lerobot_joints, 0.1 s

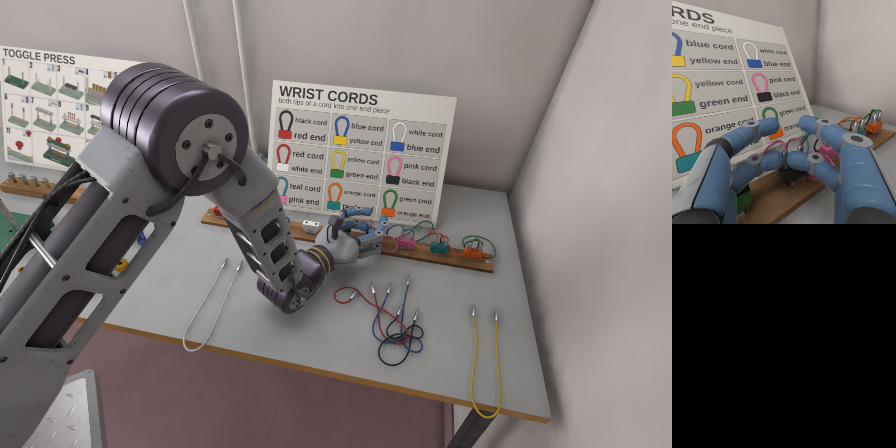R joints -20 49 119 2 -77 90, 989 235 67, 95 31 -1, 31 -95 0, 20, tips 18 -12 141, 18 24 146, -18 10 132, -18 -9 132. Torso joints 299. Camera 601 -259 622, 38 63 -67, 87 -49 3
{"j1.pos": -19.8, "j2.pos": 48.9, "j3.pos": 118.8, "j4.pos": 1.8, "j5.pos": -77.1, "j6.pos": 89.5, "grip.pos": 16, "thumb_x.pos": 18.5, "thumb_y.pos": -11.9, "thumb_z.pos": 141.5, "index_x.pos": 18.4, "index_y.pos": 24.1, "index_z.pos": 146.1, "middle_x.pos": -18.4, "middle_y.pos": 10.4, "middle_z.pos": 131.7, "ring_x.pos": -18.4, "ring_y.pos": -8.6, "ring_z.pos": 131.7, "t1.pos": 299.4}

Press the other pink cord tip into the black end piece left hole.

{"j1.pos": -19.8, "j2.pos": 48.9, "j3.pos": 118.9, "j4.pos": 1.8, "j5.pos": -77.4, "j6.pos": 89.5, "grip.pos": 21, "thumb_x.pos": 18.5, "thumb_y.pos": -15.4, "thumb_z.pos": 139.4, "index_x.pos": 18.4, "index_y.pos": 30.6, "index_z.pos": 147.1, "middle_x.pos": -18.4, "middle_y.pos": 13.8, "middle_z.pos": 130.7, "ring_x.pos": -18.4, "ring_y.pos": -12.6, "ring_z.pos": 130.6, "t1.pos": 299.5}
